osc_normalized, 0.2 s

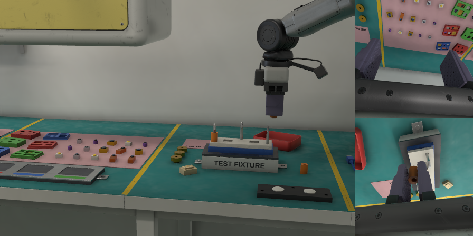R 473 -318 137, 0 1 -100, -100 0 0, 15. L 448 107 295, 0 0 -100, 0 100 0, 94. Base. Camera -658 -294 369, 96 18 -22, 18 -98 0

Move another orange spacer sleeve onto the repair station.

[-0.009, -0.205, -0.187, 0.000, 0.000, 0.000, 1.00, 0.000, 0.000, 0.000, 0.000, 0.000, 0.000, -1.00, 0.000, 0.000, 0.000]
